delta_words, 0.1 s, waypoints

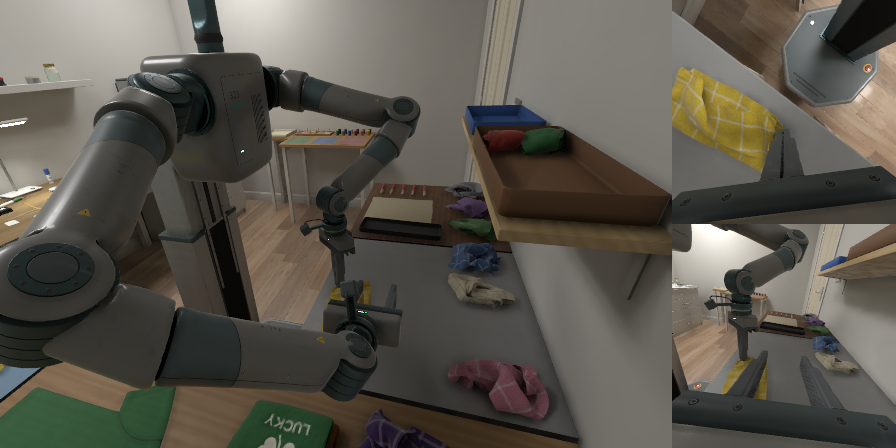R 62 441 540, 27 26 93, 96 0 -28, 60. L -21 595 773, 3 100 -5, -49 5 87, 1. Camera 1377, -2 46 89, 100 5 0

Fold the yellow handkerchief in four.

R left 1 away 1 tipnear 1 L right 9 up 44 near 8 tipaway 2 ccw 3 tipleft 1 close 1
